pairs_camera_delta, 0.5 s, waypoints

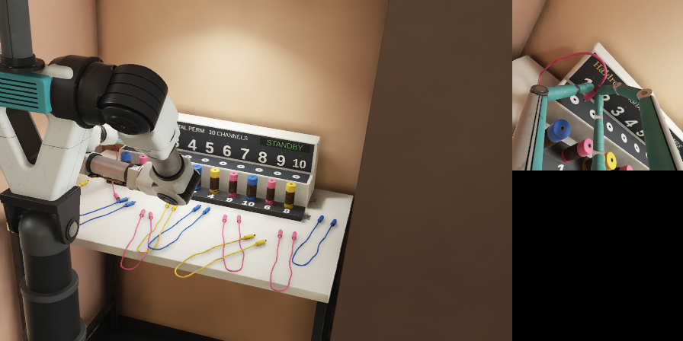R -411 -141 1834, 26 -16 95, 96 -7 -28, 4, tips 0 -14 197, 3 3 197, -4 5 198. Base. Camera 864, 8 -90 -43

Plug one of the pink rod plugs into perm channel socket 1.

position x=+11 y=+10 z=+43 rotation rx=+3.2 ry=-0.3 rz=+4.3 grip=+12 thumb thumb_x=+0 thumb_y=+17 thumb_z=-6 index index_x=-18 index_y=-12 index_z=-10 middle middle_x=+21 middle_y=-15 middle_z=-11 | base forward=+0 left=+0 turn_left=+0.0
